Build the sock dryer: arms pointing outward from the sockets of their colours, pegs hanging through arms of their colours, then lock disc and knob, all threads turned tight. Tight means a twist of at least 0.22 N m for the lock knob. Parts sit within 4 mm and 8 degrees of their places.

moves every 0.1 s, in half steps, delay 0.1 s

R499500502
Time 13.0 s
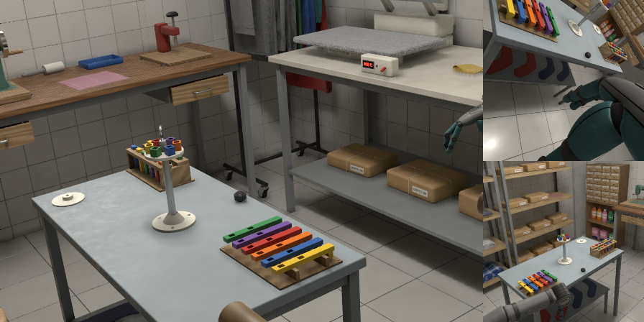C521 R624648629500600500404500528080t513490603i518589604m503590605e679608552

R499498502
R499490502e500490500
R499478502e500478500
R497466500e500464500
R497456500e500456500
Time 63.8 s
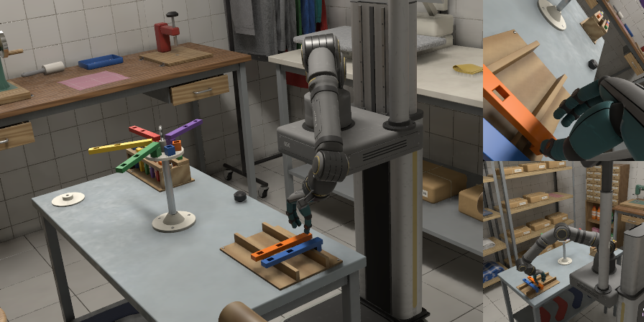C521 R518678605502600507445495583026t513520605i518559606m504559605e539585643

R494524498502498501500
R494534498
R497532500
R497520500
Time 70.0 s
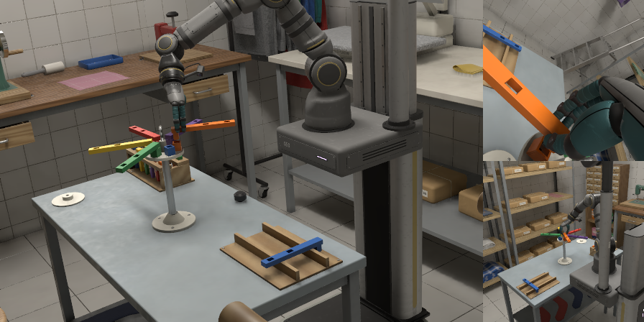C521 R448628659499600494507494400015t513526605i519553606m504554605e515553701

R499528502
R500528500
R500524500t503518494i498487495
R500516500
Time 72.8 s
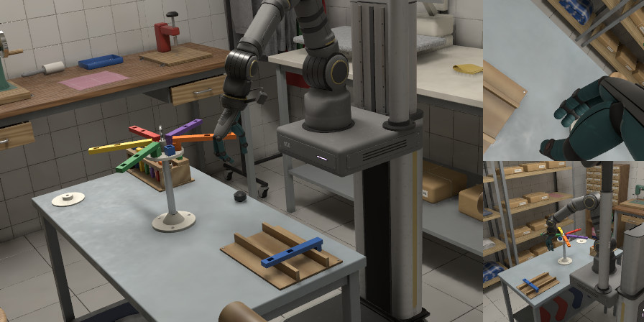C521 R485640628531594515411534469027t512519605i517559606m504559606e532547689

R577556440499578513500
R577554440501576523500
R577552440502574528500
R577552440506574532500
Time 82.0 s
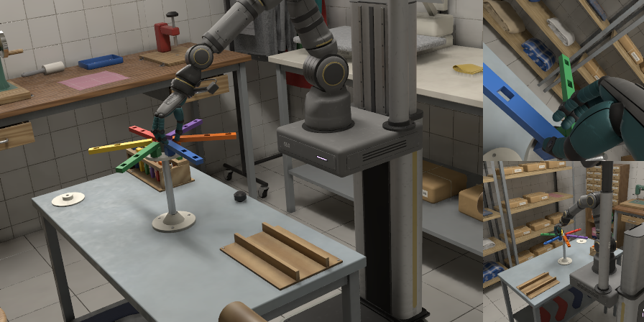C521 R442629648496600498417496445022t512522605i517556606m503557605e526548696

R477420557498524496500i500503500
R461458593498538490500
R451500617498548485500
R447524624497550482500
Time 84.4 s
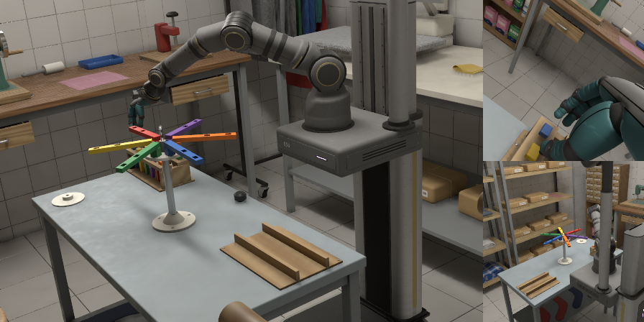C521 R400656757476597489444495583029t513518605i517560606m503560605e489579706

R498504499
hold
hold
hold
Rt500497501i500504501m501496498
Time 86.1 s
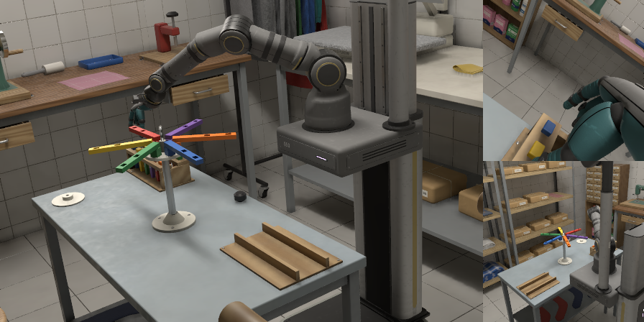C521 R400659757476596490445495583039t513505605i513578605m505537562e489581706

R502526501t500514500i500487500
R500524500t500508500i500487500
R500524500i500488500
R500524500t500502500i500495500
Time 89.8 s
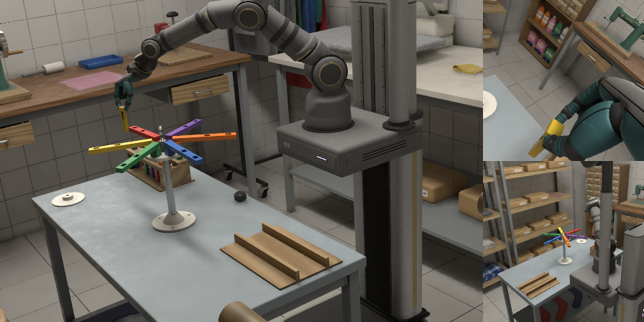C521 R398629728481597482422496563008t513525604i513554605m505537556e500564700

R487454363497458497500
R487452363498460499500m500500501
R487452363498460499500
R487452363498460499500
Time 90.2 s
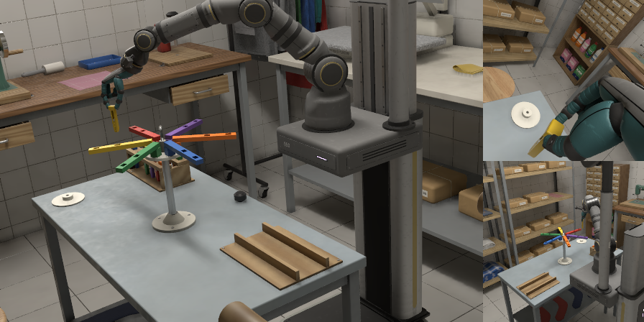C521 R395620700488597477408498539008t513525604i513554605m505537556e503562696

R486452365498458499500t501506499i501494499m500501499
R486454365500458497500t501507498i501493498
R486456365500458497500t501508498i501492498m500500498
R487468363498460499500t501509497i501491497m500500498
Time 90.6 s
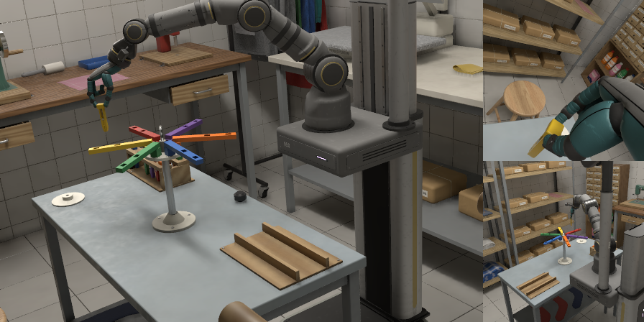C521 R393612679495597475402499518008t513525604i513554605m505537555e501564694

R489486370498462499500t501510497i501490497
R491516401498470499500
R495536439498482499500m500501499
R497534473
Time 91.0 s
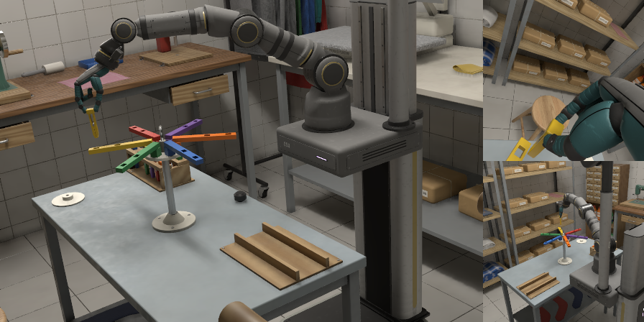C521 R392611658501597475400500496007t513525604i513553605m505537554e495573690

R499518492t501506498i501494498
R500506500500498500500t500504499i500496499m500500501
Rm500499502
hold
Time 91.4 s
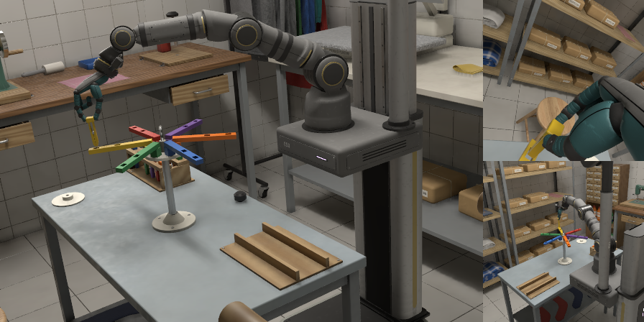C521 R392615656502597474400500494008t513525604i513554605m505538553e494575689

Rm500499502
R497500500
R496502499
R497506500
R499510502
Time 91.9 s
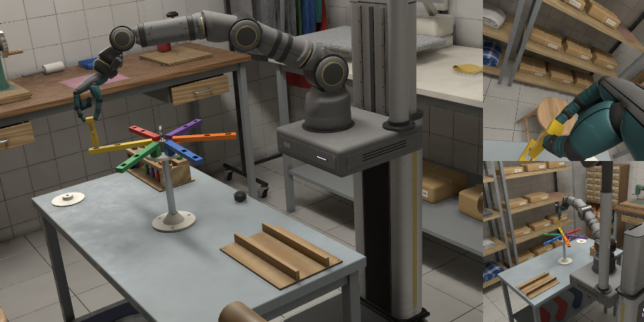C521 R391615656502597474400500494008t513525604i513554605m506537555e493576689

R502512501
R500514500
R500510500
R500506500
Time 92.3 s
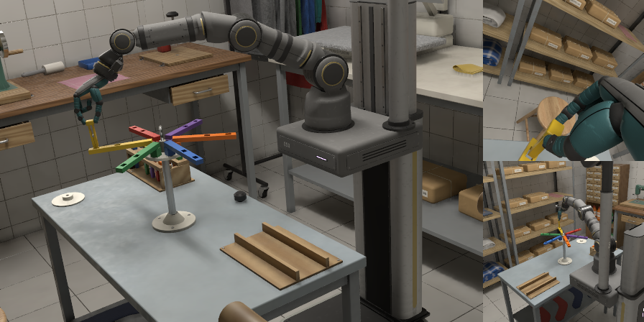C521 R391617656502597474400500494008t513525604i513554605m506537555e493576689

hold
hold
hold
R502518501
R502538501
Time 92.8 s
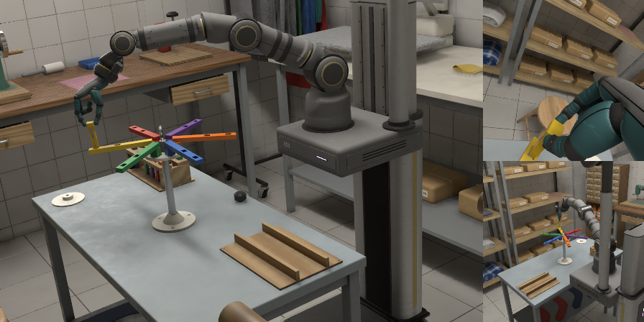C521 R391618656502597474400500494008t513525604i513554605m506537555e493576689

R504558501499500502500
R504564501
R504558501
R504548501
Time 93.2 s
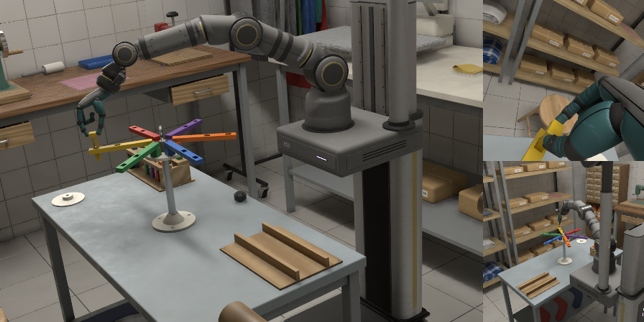C521 R392626656501597474400500494008t513525604i513554605m506537555e494575689

R503528500
R502514501
hold
hold
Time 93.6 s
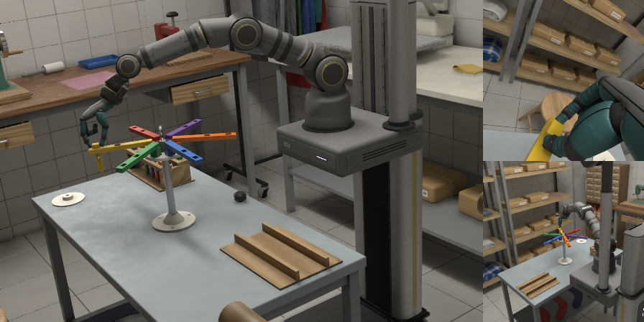C521 R392633656501597474400500494008t513525604i513554605m506537555e494575689

hold
R500498500t500503499i500497499
R500496500t500501500i500499500
R500494500t500499500i500501500
R500490500t500499500i500501500
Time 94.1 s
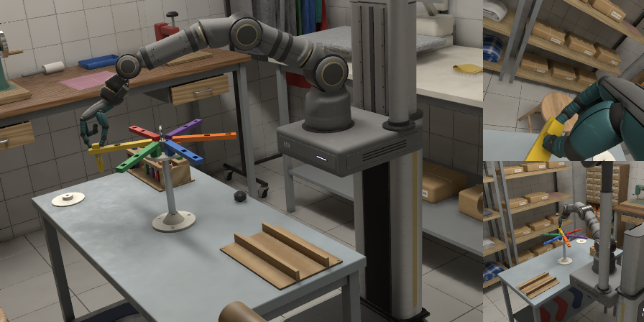C521 R392633656501597474400500494008t513525604i513554605m506537556e493575689

R502470504t500498500i500502500
R505448512502498501500t500498500i500502500
R519432546504492501500t500498500i500502500
R535436581507486501500t500498500i500502500m500499502
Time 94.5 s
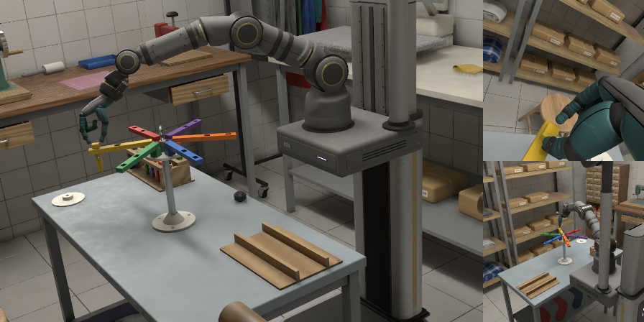C521 R393628657501597474400499494011t513523604i513556605m506537556e494574689

R548454615510480501500m500500504
R556476627510478501500m500500505
R558494631510476501500t500499500m500500504
R560504632510476501500
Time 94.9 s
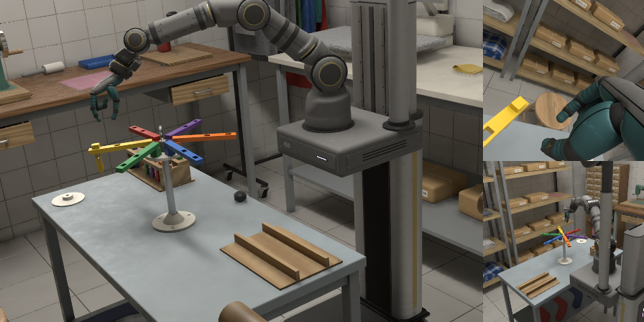C521 R401620677502598480402499482014t512521604i513558605m506536560e503561702

R558518631513476501500m500500502
R556534627513474501500
R553558618513474503500
R547578608513474503500
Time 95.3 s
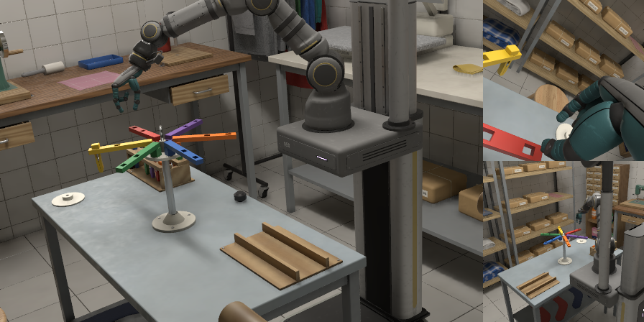C521 R410622697504599487405499469014t512520604i513558605m506536562e508557710

R540600591513474503500
R533616574511474502500
R528630562510476504500
R526634552509480505500
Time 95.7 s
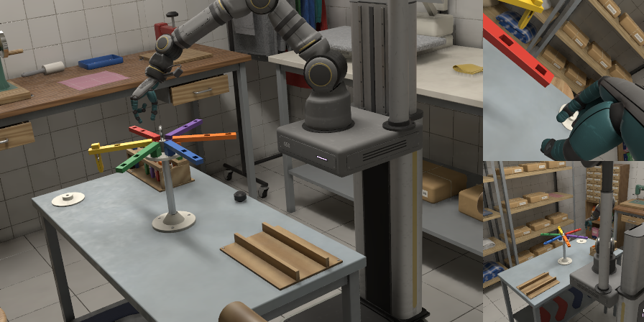C521 R418641716503600495412500453014t512520604i513558605m506536562e507561722

R521634540507484504500
R515628529506488502500
R508608515504492501500
R505580507
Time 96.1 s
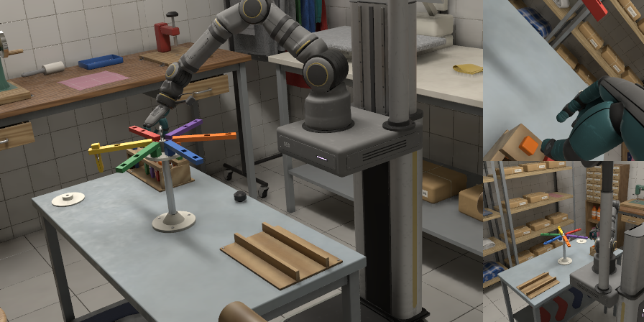C521 R422662723501600499416500445014t512520604i513558605m506536562e503568729

R502544501
R500520500
hold
hold
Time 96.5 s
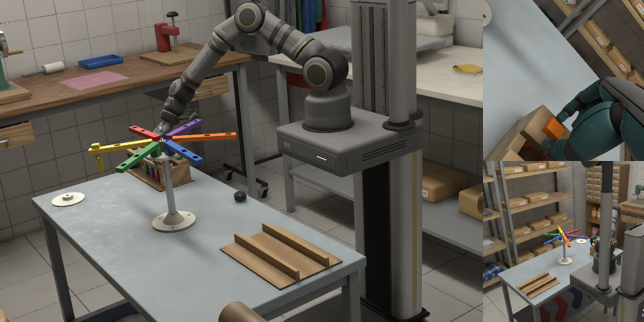C521 R422673724501600500417500444014t512520604i513558605m506536562e500574733

hold
Rt500504500i500495500
hold
Ri500495500
Rt500503500i500495500
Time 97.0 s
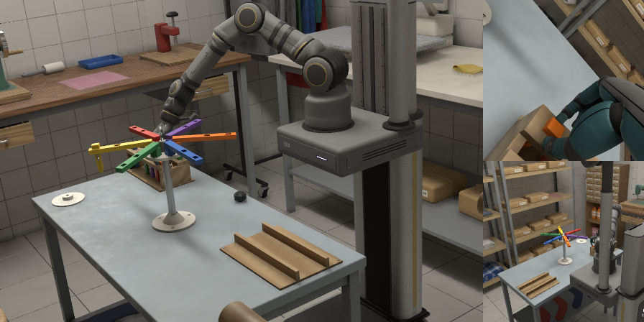C521 R422673724500600500417500444009t512523604i513555605m506536562e500575733

Rt500503500i500495500
Rt500503500
Rt500503500i500500499
Rt500501500i501496499
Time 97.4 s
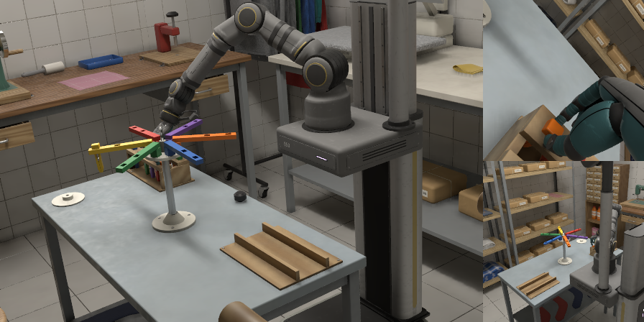C521 R422673724500600500417500444006t513526604i513552606m506536562e500574733

Rt500505499i501491498m500500499
Rt501509497i502487496m500500497
R500484500t501510497
R500458500t501511497i502487496m500500497
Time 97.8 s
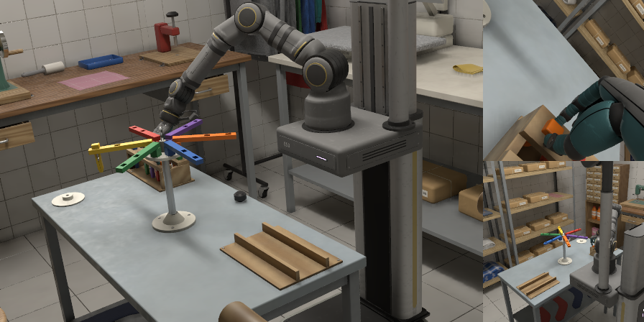C521 R422672724500600500417500444004t513527604i513550605m506536560e500574733

R500422500m500500497
R500394500
R502374494500498500500i502488496m500500497
R508366485500492500500
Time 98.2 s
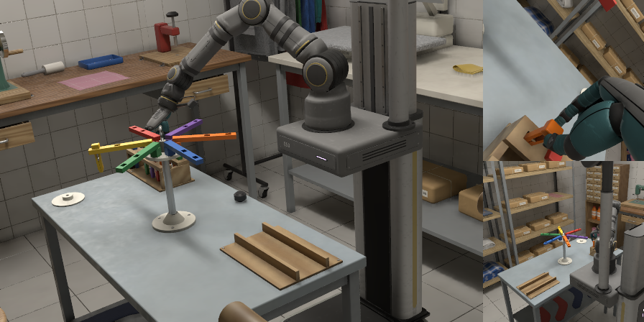C521 R422659724500600500417500444004t513526604i513550606m506537557e504568730

R521368470500484500500
R534378450500474500500m500500498
R546390429500464500500
R554402417502458501500
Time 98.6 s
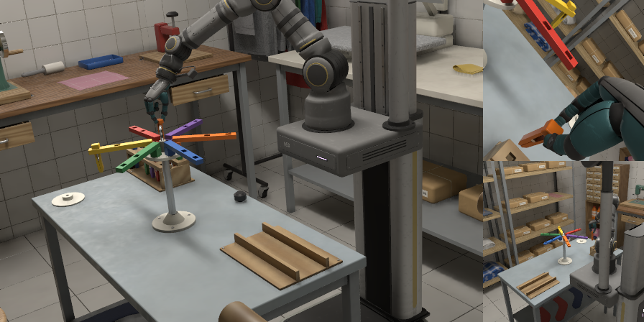C521 R426636718500600500423500436004t513526604i513550606m506537555e512558723

R559410411502454501500m500501498
R562412408502452501500
R563416407500450500500
R565420402500450500500
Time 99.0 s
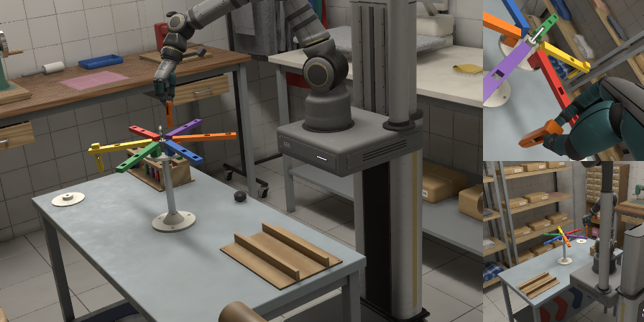C521 R436620703498600501444500417005t513526604i513550606m506538553e522550716

R567426399500450500500
R568434395500450500500
R572448393500450500500
R575466387500448500500
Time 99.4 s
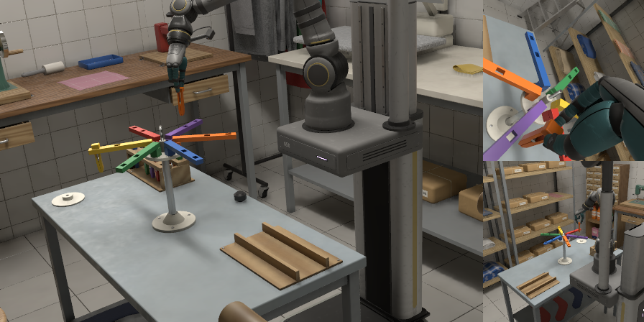C521 R448607685497600501471500404005t513526604i513550606m506538553e530547709

R574490389499450502500
R570516393499454502500
R558538413499464502500
R539554444500476500500
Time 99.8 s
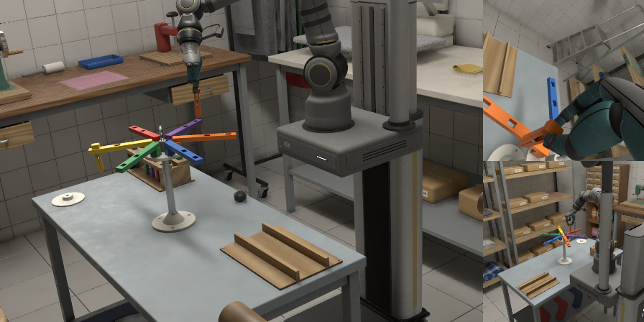C521 R461606666495600500500500400005t513526604i513550606m506538553e536545704

R519550472
hold
hold
hold
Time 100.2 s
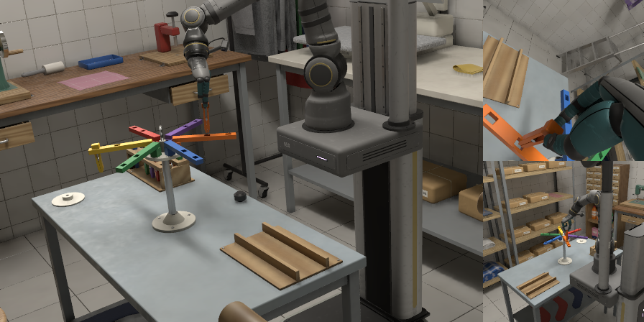C521 R465613661496600500507500400005t513526604i513550606m506538553e536545703

hold
hold
hold
R497500500
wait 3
R497502500
R497506500
R497510500
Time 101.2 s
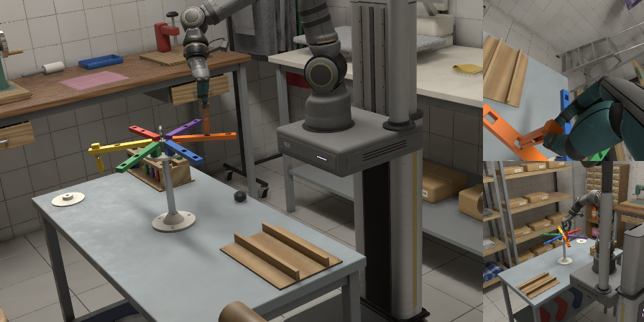C521 R465614661496600500507500400005t513526604i513550606m506538553e535545703

R498512499
R498514499
R498516499
hold
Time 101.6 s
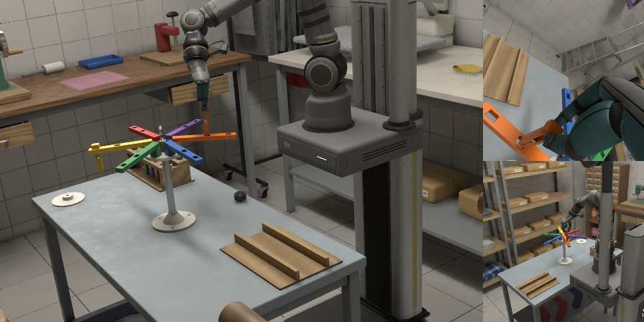C521 R465616661495600500507500400005t513526604i513550606m506538553e535545704

R499506502
hold
hold
hold
R498518499
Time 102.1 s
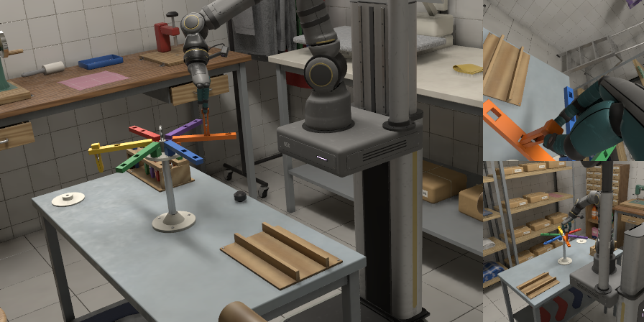C521 R465617661496600500507500400005t513526604i513550606m506538553e534545704

R498538499500498500500t502512496i502489496
R497558497
R496564499503498500500
R496560499e467508516
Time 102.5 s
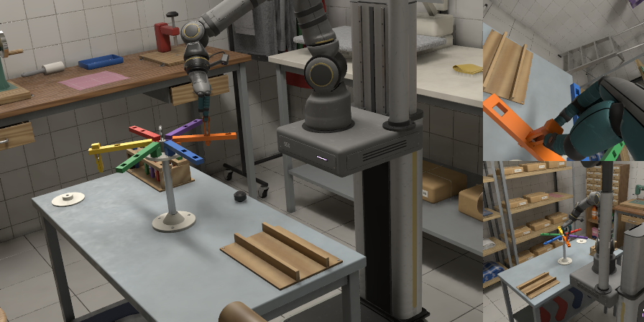C521 R465624660496600500508500400005t513526604i513550606m506538553e532546705

R497548497
R498528499
hold
R500502500
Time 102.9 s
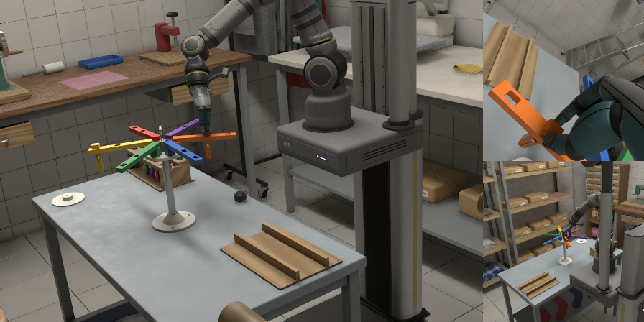C521 R464632660496600501508502400005t513527604i513550606m506538553e526547707

R499500502
hold
Rt501508498i501492498
Rt500503499i500497499
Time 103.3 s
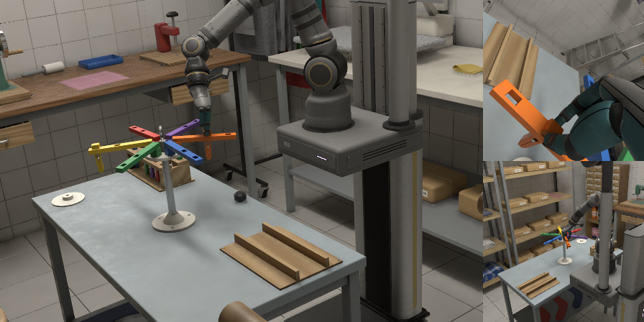C521 R464632660496600501508502400005t513527604i513550606m506538553e526547707

R498498499t500499500i500501500
R498496499t500498500
R500492500t500498500i500501500
R497472503t500498500i500502500
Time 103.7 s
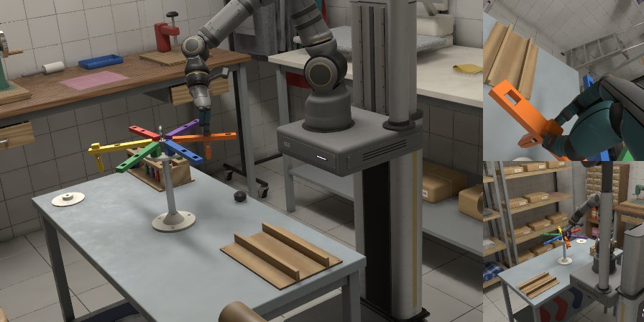C521 R464632660496600501508502400007t513525604i513552606m506538553e526547707

R494452510500502500500t500495500i500507499m500500501
R481436537499508504500t500495500m500500502
R466436569499516507500t500497500m500499506
R451452598501524511500m500498506
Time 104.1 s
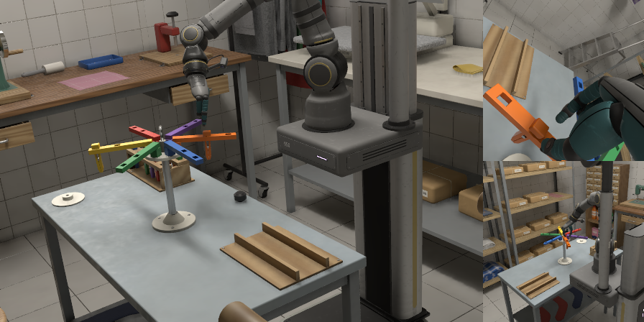C521 R463623664494600501506501400015t513520604i513558605m506538554e530546706

R442474614501528511500m499499506
R440494620501530514500m499500504
R438504622501530514500
R438512622502532515500
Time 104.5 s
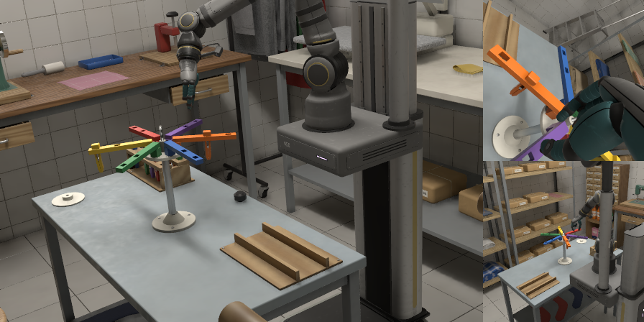C521 R453619683487599503489501401015t513520604i513559605m505536561e532546707

R437518620504532514500
R438526619504532514500m500500501
R441534616505532512500
R442542614505532512500
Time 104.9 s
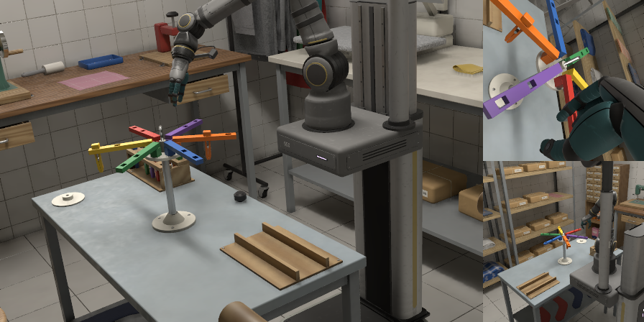C521 R441622705480598507470501405015t513520604i513559605m505536562e528547713

R443548613507530514500
R443554610507530514500e465528552
R445558608507530514500
R444562606508532512500
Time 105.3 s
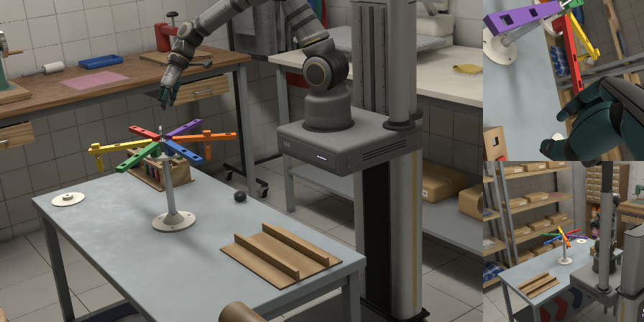C521 R431631725474596515452501412015t513520604i513559605m505536562e522551720

R444564606509532514500
R443564604509532514500
R443564604509530514500
R443564604509530511500
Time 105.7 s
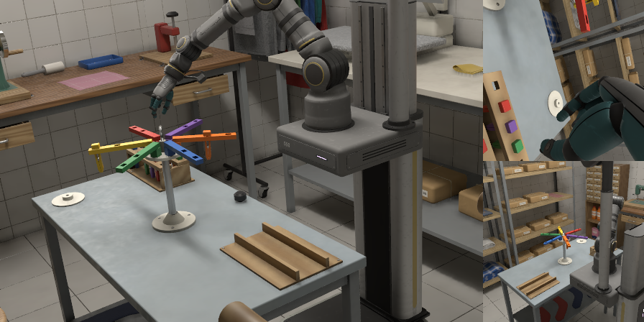C521 R421642744471593524436500423015t513520604i513559605m505536562e515559730

R444566603511530509500
R445570598511530509500
R448576593512528511500
R457588576511524509500
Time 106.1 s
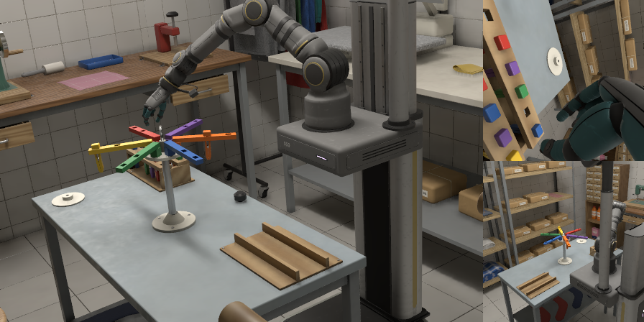C521 R412654763472589535424501435015t513520604i513559605m505536562e507570737

R467594559508518507500
R479588533
R489568512
R496540499500502503500
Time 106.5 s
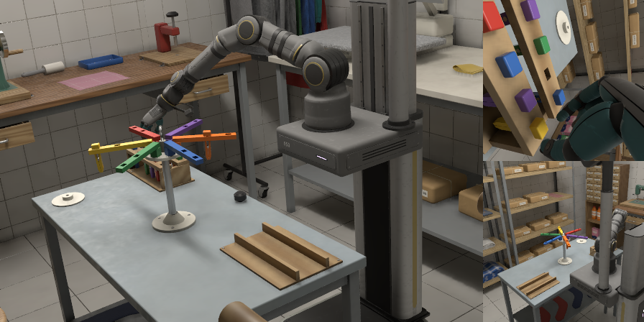C521 R407670773473587541418501443015t513520604i513559605m505536562e501585743

hold
R500504497
hold
hold
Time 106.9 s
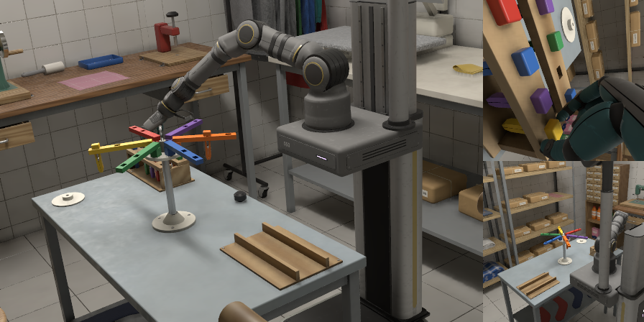C521 R407673773472587541417500444015t513520604i513559605m505536562e500589745

hold
hold
R501498498
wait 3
Rt500502500i500499500
Rt500504500i500496500
Rt500504500
Rt500499500
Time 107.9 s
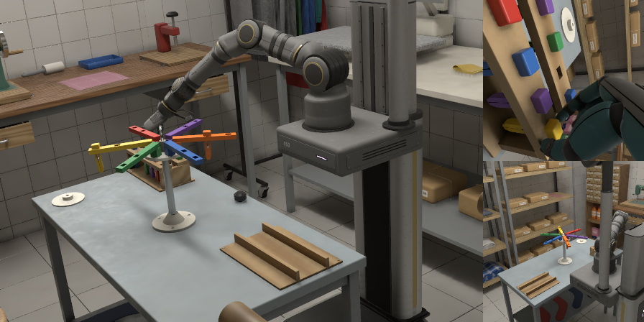C521 R407673773472587541417500444013t513521604i513558605m505536562e501589745

Rt500502500i500498500
Rt500507499i500494499m500500499
Rt501511497i501491497m500500497
Rt501511497i501490497
R498494499m500500497
R498472499m500500497
R498442499
